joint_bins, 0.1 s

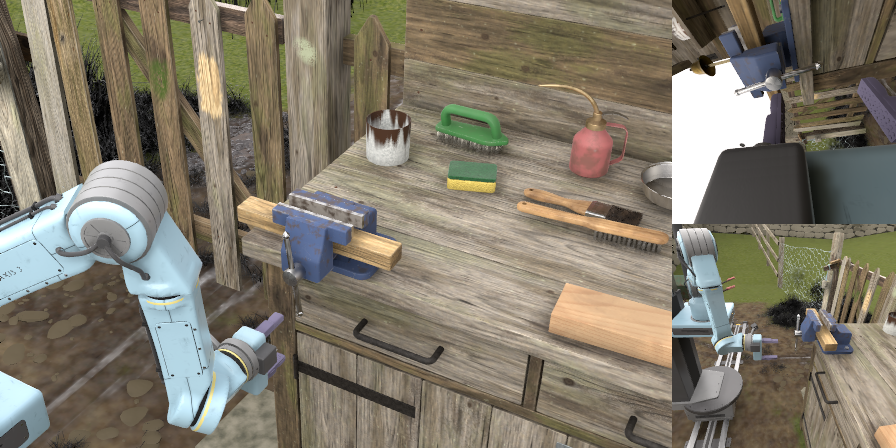R joints 69 54 5 123 83 101 -120, 429 -370 23, 100 -1 -1, -1 1 -100, 72. Torso joints 485. Base. Camera -421 -979 890, 72 42 -55, 50 -87 -1

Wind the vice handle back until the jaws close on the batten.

done
